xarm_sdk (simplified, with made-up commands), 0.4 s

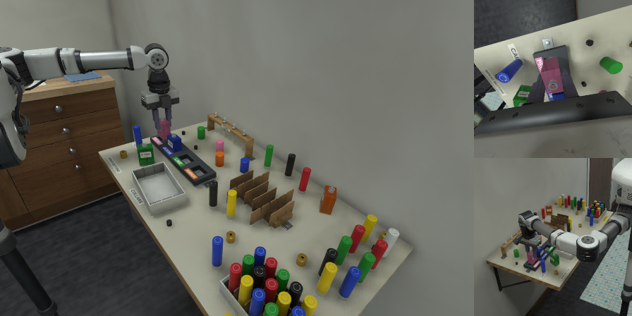R 584 363 81, 0 0 -100, 97 23 0, 30. Base. Camera 433 -481 521, 39 73 -56, 90 -43 7
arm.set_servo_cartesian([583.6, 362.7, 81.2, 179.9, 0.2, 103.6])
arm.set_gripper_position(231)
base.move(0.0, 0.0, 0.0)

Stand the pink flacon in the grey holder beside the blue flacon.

arm.set_servo_cartesian([584.2, 362.8, 71.2, 180.0, -0.3, 104.1])
arm.set_gripper_position(0)
base.move(-0.1, -0.1, 0.0)
